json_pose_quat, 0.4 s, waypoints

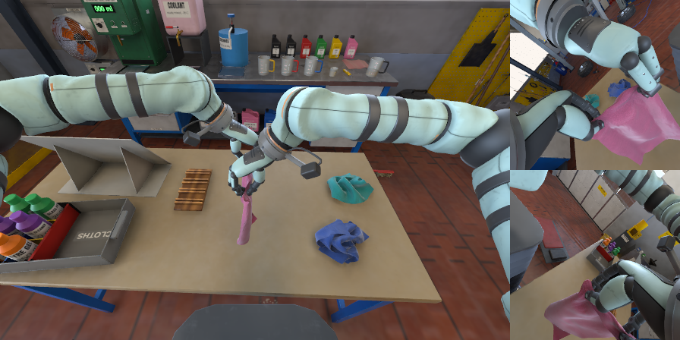R 342 16 1169, -1 0 -100, -6 100 0, 0, tips 15 37 101, 17 51 105, 4 48 104. L 435 22 1169, 0 0 -100, -6 100 0, 0, tips 14 -39 101, 17 -50 106, 3 -49 105. Base. Head 0 45. Camera 87 0 1505, 69 0 -72, 0 -100 0
{"right": {"position": [0.342, 0.016, 1.169], "rotation": [0.003, 0.032, -0.999, 0.001], "gripper": 0.000, "thumb": [0.015, 0.037, 0.101], "index": [0.017, 0.051, 0.105], "middle": [0.004, 0.048, 0.104]}, "left": {"position": [0.435, 0.022, 1.169], "rotation": [0.002, -0.029, 1.000, -0.001], "gripper": 0.000, "thumb": [0.014, -0.039, 0.101], "index": [0.017, -0.050, 0.106], "middle": [0.003, -0.049, 0.105]}, "base": [0.000, 0.000, 0.000], "head": [0.001, 0.785]}

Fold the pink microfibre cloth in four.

{"right": {"position": [0.342, 0.015, 1.169], "thumb": [0.018, 0.063, 0.085], "index": [0.017, 0.026, 0.093], "middle": [0.004, 0.037, 0.099]}, "left": {"position": [0.435, 0.020, 1.169], "rotation": [0.002, -0.030, 1.000, -0.001], "thumb": [0.018, -0.064, 0.085], "index": [0.016, -0.024, 0.092], "middle": [0.004, -0.037, 0.099]}, "base": [0.000, 0.003, 0.000]}
